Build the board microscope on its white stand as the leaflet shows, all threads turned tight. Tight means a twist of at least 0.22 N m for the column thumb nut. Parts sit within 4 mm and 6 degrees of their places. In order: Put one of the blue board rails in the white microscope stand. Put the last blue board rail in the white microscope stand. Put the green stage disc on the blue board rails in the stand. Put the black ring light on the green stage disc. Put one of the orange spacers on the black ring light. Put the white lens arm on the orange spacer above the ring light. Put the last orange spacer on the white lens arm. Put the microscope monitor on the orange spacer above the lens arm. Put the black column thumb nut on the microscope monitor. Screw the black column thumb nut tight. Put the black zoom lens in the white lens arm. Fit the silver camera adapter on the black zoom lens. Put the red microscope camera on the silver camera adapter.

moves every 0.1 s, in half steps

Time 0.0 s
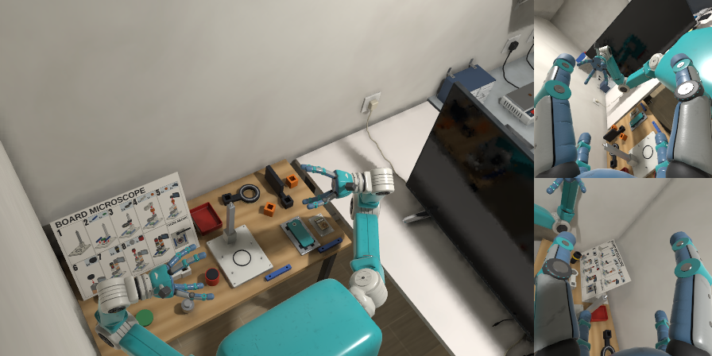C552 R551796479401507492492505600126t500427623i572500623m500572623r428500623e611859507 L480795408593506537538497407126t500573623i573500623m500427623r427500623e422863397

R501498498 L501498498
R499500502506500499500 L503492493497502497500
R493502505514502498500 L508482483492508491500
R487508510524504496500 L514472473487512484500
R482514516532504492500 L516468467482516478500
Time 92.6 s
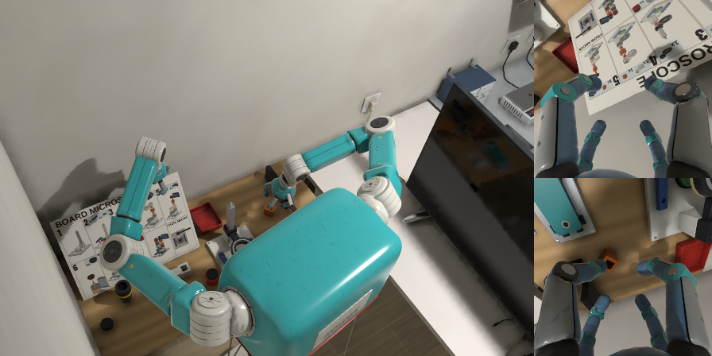C552 R537872521475596510417473549045t500469622i527500621m500528621r472500622e614799536 L435828500490597523431510428067t500540623i540500623m500460623r460500623e432800420

R551502590495526519500t500510498i487500497m500487497r514500496e585468481
R550508591494526521500t500497501i507500502m500507502r494500502e573468479
R550514591492526519500r493500502e558478480
R548522590491526518500e546490481
R548528587489524520500e533492485
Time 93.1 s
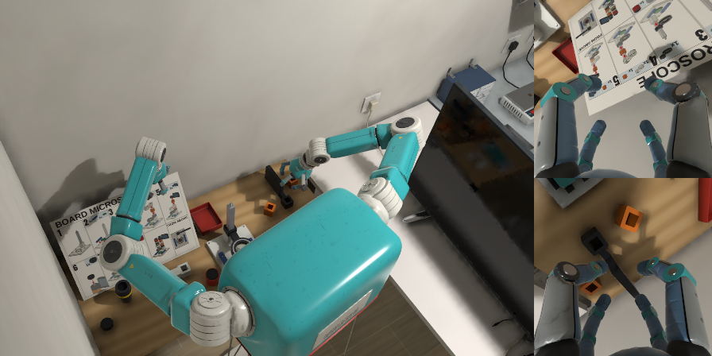C552 R550876547461591511437465570051t500468623i531500623m500532623r469500623e632792531 L435828500490597523431510428067t500540623i540500623m500460623r460500623e432801420

R547534585491524521500
R547542576490522522500
R543546565492520522500
R534538548496516517500
R523526529497510513500
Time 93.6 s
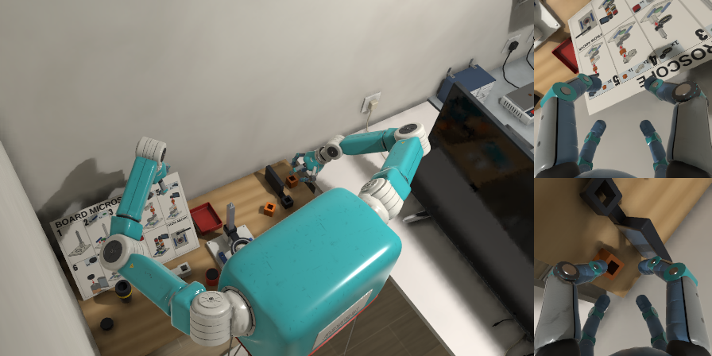C552 R560887564447584513458461582052t500467623i532500623m500533623r468500623e636796528 L435828500490597523431510428067t500540623i540500623m500460623r460500623e432801420

R513512513
hold
hold
R498498499
hold
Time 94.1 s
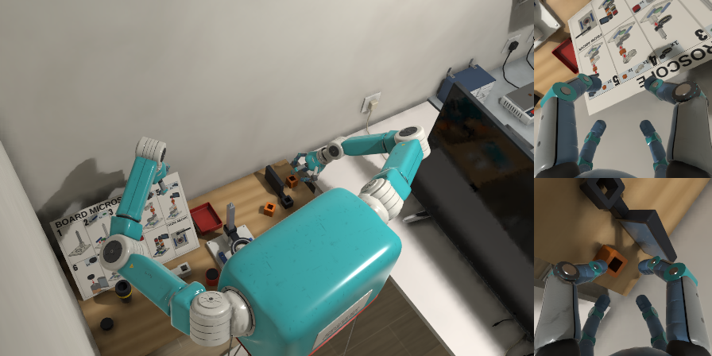C552 R561889565446583513459460582052t500467623i532500623m500533623r468500623e637799527 L435828500490597523431510428067t500540623i540500623m500460623r460500623e432800420

R498500499
R490512500
R482528501500498500500
R480546502
R483558502
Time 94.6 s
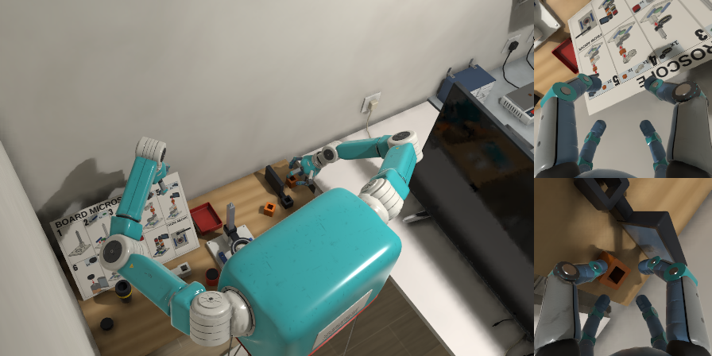C552 R557897566445583512458461582052t500467623i532500623m500533623r468500623e633805527 L435828500490597523431510428067t500540623i540500623m500460623r460500623e432800420

R490552500
R498536499
R503516500
hold
hold
hold
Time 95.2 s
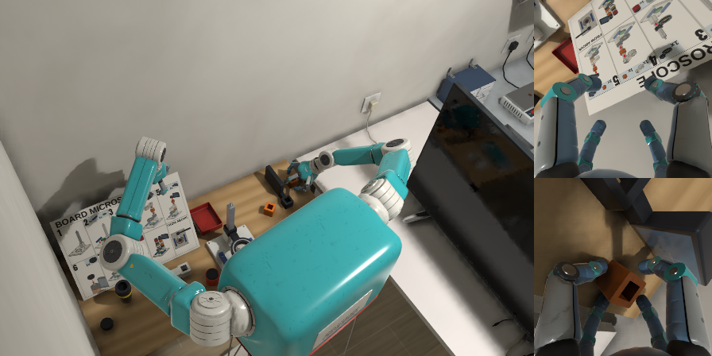C552 R556904566445583512458460582052t500467623i532500623m500533623r468500623e630812526 L435828500490597523431510428067t500540623i540500623m500460623r460500623e432800420

Rt500504500i495500500m500496500r505500500
hold
Rt500504500m500496500r505500500
Rt500504500i495500500m500496500r505500500
Rt500504500i495500500m500496500r505500500
Rt500504500i495500500m500496500r505500500
